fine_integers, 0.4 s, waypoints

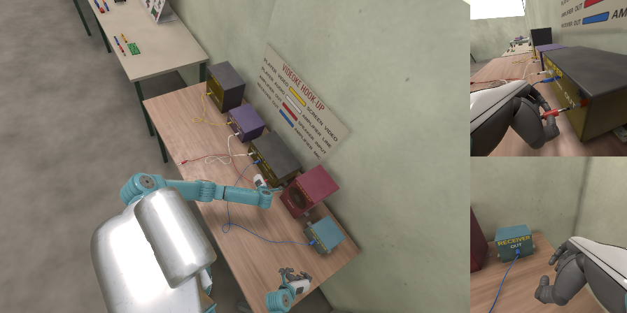R 494 -279 116, 45 46 -77, 71 -71 0, 15, tips 18 26 106, 17 68 108, 7 44 74. L 643 148 41, 56 2 -83, 4 -100 0, 2, tips 18 -33 107, 18 -57 109, 7 -45 63. Base. Camera 107 -131 1196, 36 36 -86, 84 -52 13
49352,-27900,11638,-25196,-10473,-9182,1526,1750,2574,10648,1737,6801,10778,650,4398,7379,64310,14789,4068,-29902,-623,-9211,228,1759,-3339,10673,1827,-5662,10920,661,-4473,6258,0,0,0

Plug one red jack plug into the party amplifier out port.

49350,-27898,11577,-25194,-10470,-9172,1522,1752,2556,10648,1739,6806,10774,578,4411,7316,64688,14725,4133,-29894,-478,-9353,0,1814,-3874,10445,1935,-5040,10601,661,-4475,6251,-5,51,1
